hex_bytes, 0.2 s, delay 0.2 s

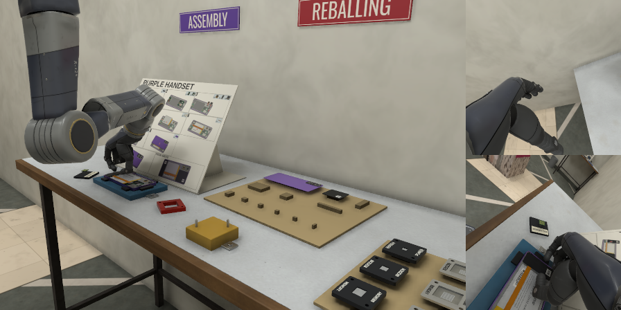R -311 315 987, -1 100 -1, -78 0 62, 14, tips 17 26 108, 17 67 108, 7 44 66, -10 42 58, -22 40 53. L -609 -111 1266, 0 100 0, -40 0 -92, 96, tips 15 12 123, 21 -106 124, 4 -106 125, -13 -107 122, -28 -104 102. Base. Camera 335, 0 25 97, 100 -1 0

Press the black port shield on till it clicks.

7E57FE7CD7FF816800D878008008008008008008007FB80D7FA8058157FE7FF80D800800800800800800000800800800800800800800800800800800800800800800800800800
